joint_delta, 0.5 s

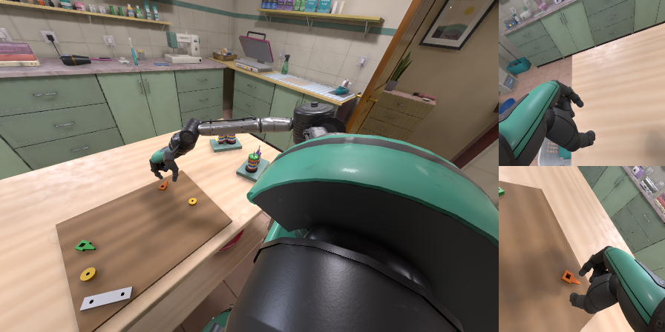R joints 84 78 -90 104 79 -40 8, 524 -334 855, -1 0 -100, 93 36 -1, 21, tips 15 22 125, 15 72 125, 7 44 74, -10 40 66, -21 39 60. L joints 83 76 -67 106 81 -60 35, 550 303 1000, 0 -26 -97, -100 0 0, 31, tips 15 -15 124, 15 -79 125, 6 -44 74, -10 -40 66, -21 -39 60. Torso joints 234. Base. Head -61 36. Camera 103 -76 1295, 31 -71 -63, -87 -49 12

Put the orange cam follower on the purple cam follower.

R496483501496483501518501t500500500i500500500m500500500r500500500l500500500 L500500500499501500499501m500500500r500500500l500500500 B500500500 E501500
